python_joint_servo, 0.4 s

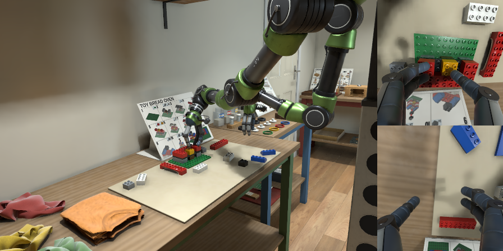R joints 0 3 110 -40 -101 -113, 483 -288 901, 0 1 -100, -19 98 1, 74, tips 0 -46 146, 12 45 147, -12 45 147. L joints -31 44 43 -43 -108 -68, 625 -2 885, 0 13 -99, 5 99 13, 37, tips 0 27 145, 12 -27 147, -12 -27 147. Torso joints 656. Base. Camera -192 996 1317, 62 -74 -26, -77 -63 -4
right.servo_j([-0.006, 0.054, 1.922, -0.695, -1.769, -1.968])
right.gripper.move(0.074)
right.move_thumb(0.000, -0.046, 0.146)
right.move_index(0.012, 0.045, 0.147)
right.move_middle(-0.012, 0.045, 0.147)
left.servo_j([-0.538, 0.765, 0.754, -0.756, -1.890, -1.187])
left.gripper.move(0.037)
left.move_thumb(0.000, 0.027, 0.145)
left.move_index(0.012, -0.027, 0.147)
left.move_middle(-0.012, -0.027, 0.147)
torso.move(0.656)
base.move(0.000, 0.000, 0.000)

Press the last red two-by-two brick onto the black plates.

right.servo_j([-0.006, 0.060, 1.912, -0.695, -1.768, -1.967])
right.gripper.move(0.075)
right.move_index(0.012, 0.046, 0.147)
right.move_middle(-0.012, 0.046, 0.147)
left.servo_j([-0.537, 0.801, 0.621, -0.741, -1.820, -1.121])
left.gripper.move(0.038)
left.move_thumb(0.000, 0.028, 0.145)
left.move_index(0.012, -0.026, 0.147)
